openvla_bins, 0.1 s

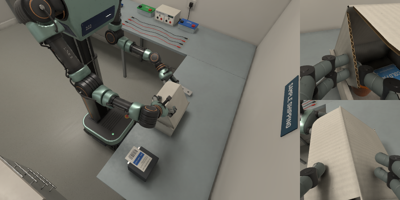R 84 19 822, 38 -20 90, 73 67 -16, 70, tips 0 -44 145, 12 43 146, -12 43 146. L 153 -61 972, 51 85 -12, -82 43 -39, 0, tips 0 8 146, 12 -9 146, -12 -7 146. Base. Camera 882, 7 -59 -81

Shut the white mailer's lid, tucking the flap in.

129 130 130 121 135 118 125 128 130 128 128 126 128 128 126 128 128 128 128 128 128 128 1 128 128 128 128 128 128 128 128 128 128 128 128
